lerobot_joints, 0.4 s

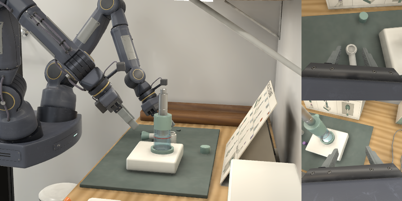R joints -19 11 -32 119 44 20 100, 493 -234 998, 60 29 -74, 43 -90 0, 74. L joints -7 34 -3 122 41 -19 127, 516 159 884, 63 -8 -78, -13 -99 0, 57. Torso joints 502. Base. Camera 896 -1514 1343, -25 94 -21, 96 26 1
{"right_j1.pos": -18.6, "right_j2.pos": 11.5, "right_j3.pos": -31.9, "right_j4.pos": 118.7, "right_j5.pos": 43.8, "right_j6.pos": 19.6, "right_j7.pos": 99.6, "right_grip.pos": 68, "left_j1.pos": -7.3, "left_j2.pos": 33.8, "left_j3.pos": -3.4, "left_j4.pos": 122.0, "left_j5.pos": 41.4, "left_j6.pos": -18.8, "left_j7.pos": 126.7, "left_grip.pos": 51, "t1.pos": 501.9, "forward.pos": 0.0, "left.pos": 0.0, "turn_left.pos": 0.0}

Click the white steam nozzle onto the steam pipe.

{"right_j1.pos": -18.6, "right_j2.pos": 11.4, "right_j3.pos": -31.9, "right_j4.pos": 118.8, "right_j5.pos": 43.7, "right_j6.pos": 19.6, "right_j7.pos": 99.5, "right_grip.pos": 68, "left_j1.pos": -0.9, "left_j2.pos": 41.5, "left_j3.pos": 1.6, "left_j4.pos": 118.8, "left_j5.pos": 34.6, "left_j6.pos": -23.6, "left_j7.pos": 130.4, "left_grip.pos": 51, "t1.pos": 502.0, "forward.pos": 0.0, "left.pos": 0.2, "turn_left.pos": 0.0}
